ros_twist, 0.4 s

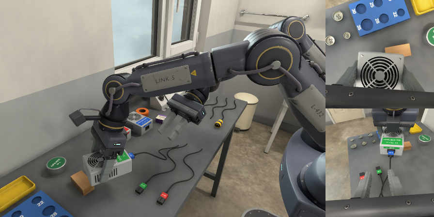R 508 317 152, 19 80 -57, 97 -23 0, 32. L 607 493 100, 13 30 -95, 91 -42 -1, 75. Camera 265 759 508, 45 -75 -48, -84 -54 6

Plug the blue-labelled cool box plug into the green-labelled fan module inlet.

right_twist: {linear: {x: -0.060, y: -0.077, z: 0.018}, angular: {x: 0.00, y: 0.00, z: 0.00}}
right_gripper: {position: 0.032}
left_twist: {linear: {x: 0.085, y: -0.049, z: -0.002}, angular: {x: 0.00, y: -0.01, z: -0.70}}
left_gripper: {position: 0.058}
